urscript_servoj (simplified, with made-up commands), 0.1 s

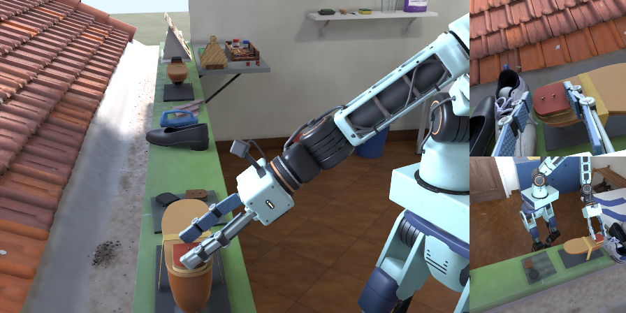R joints -59 43 -63 121 -29 -12 -108, 643 -13 157, 75 -27 -60, -34 -94 0, 61. Torso joints 388. Base. Camera 896 632 609, -42 -82 -39, -88 47 -2
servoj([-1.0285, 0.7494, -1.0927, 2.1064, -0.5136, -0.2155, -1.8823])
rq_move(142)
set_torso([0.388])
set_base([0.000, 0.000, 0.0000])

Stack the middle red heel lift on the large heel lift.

servoj([-1.0266, 0.7606, -1.0912, 2.1076, -0.5085, -0.2245, -1.8796])
rq_move(159)
